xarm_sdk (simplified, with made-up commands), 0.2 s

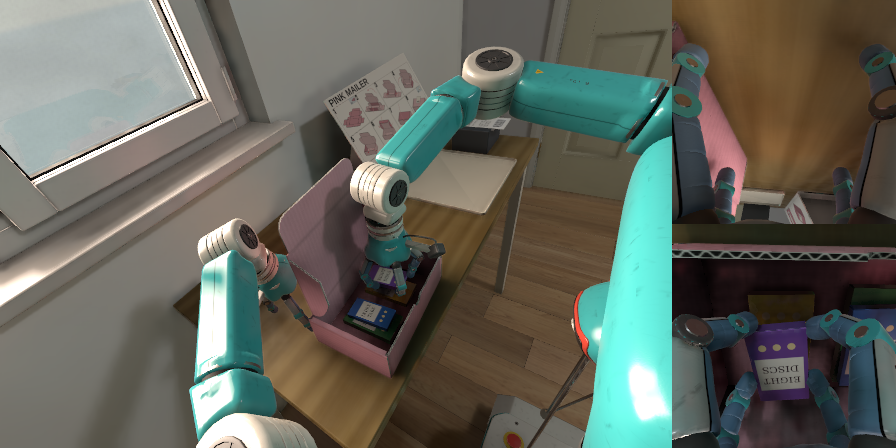R 446 -4 786, 0 -1 -100, 65 76 -1, 55, tips 0 -34 122, 29 0 122, 0 34 122, -39 0 123. L 589 106 782, -4 -38 -92, 65 69 -32, 126, tips 0 72 123, 73 0 123, 0 -73 123, -73 0 123. Base. Camera 205 341 1273, 57 -55 -61, -78 -59 -20
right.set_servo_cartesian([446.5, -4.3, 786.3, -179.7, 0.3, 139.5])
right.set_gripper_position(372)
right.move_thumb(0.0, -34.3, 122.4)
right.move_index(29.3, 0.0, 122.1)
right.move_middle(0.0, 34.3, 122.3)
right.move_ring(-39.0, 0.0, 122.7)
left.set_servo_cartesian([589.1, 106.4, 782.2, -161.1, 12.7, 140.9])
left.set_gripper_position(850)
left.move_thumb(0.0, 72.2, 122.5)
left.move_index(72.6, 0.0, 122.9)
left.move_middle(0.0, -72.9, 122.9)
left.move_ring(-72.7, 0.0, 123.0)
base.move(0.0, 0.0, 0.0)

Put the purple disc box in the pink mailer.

right.set_servo_cartesian([447.0, -4.2, 769.6, -179.9, 0.3, 139.5])
right.set_gripper_position(271)
right.move_thumb(0.0, -25.8, 120.3)
right.move_index(25.3, 1.0, 121.1)
right.move_middle(-6.0, 19.3, 118.3)
right.move_ring(-20.2, 1.0, 118.6)
left.set_servo_cartesian([589.1, 106.6, 782.1, -161.1, 12.7, 140.9])
left.move_index(73.0, 0.0, 122.7)
left.move_middle(0.0, -72.8, 122.9)
left.move_ring(-73.1, 0.0, 122.7)
